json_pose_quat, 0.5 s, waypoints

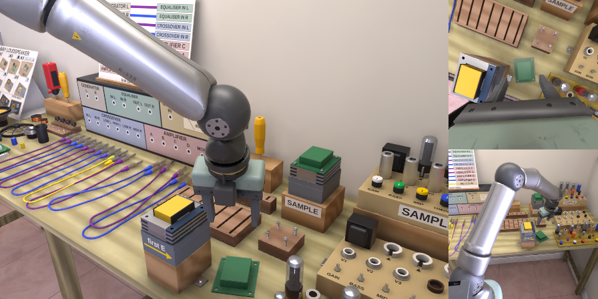R 477 -385 150, 25 13 -96, 44 -90 -1, 67. Camera 22 -727 539, 72 56 -41, 61 -79 -3
{"arm": {"position": [0.477, -0.385, 0.150], "rotation": [0.036, -0.965, -0.223, -0.136], "gripper": 0.067}}

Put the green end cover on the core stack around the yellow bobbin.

{"arm": {"position": [0.477, -0.386, 0.051], "rotation": [0.033, -0.964, -0.223, -0.138]}}
